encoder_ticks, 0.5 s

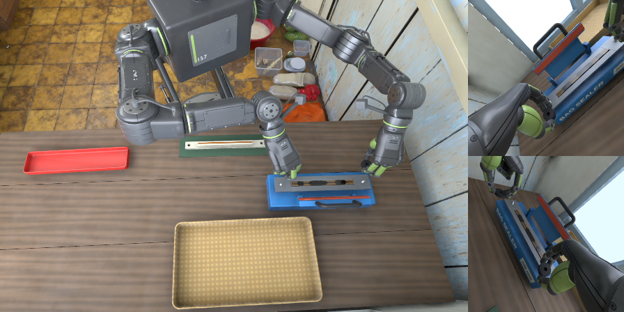R joints 105 18 -98 96 -113 74 -102, 535 4 112, 1 0 -100, 100 9 1, 22, tips 15 28 124, 24 65 126, 6 65 125, -10 42 56, -22 42 51. L joints 77 35 -51 66 73 -77 -13, 645 231 111, 1 0 -100, -81 58 0, 22, tips 15 -28 124, 24 -64 126, 7 -64 126, -10 -42 56, -22 -42 50. Torso joints 233. Base. Camera 723 -276 869, -35 20 -92, 48 88 1
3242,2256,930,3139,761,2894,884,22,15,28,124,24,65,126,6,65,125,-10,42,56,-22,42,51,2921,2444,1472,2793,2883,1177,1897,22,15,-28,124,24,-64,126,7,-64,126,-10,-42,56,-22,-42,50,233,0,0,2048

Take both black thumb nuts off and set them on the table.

3217,2084,901,3113,775,3127,1312,7,16,45,119,22,56,123,6,57,122,-10,42,56,-21,42,51,2808,2592,1473,3021,2846,1225,2075,7,17,-44,119,22,-55,123,6,-55,122,-11,-42,57,-22,-42,51,233,0,0,2048
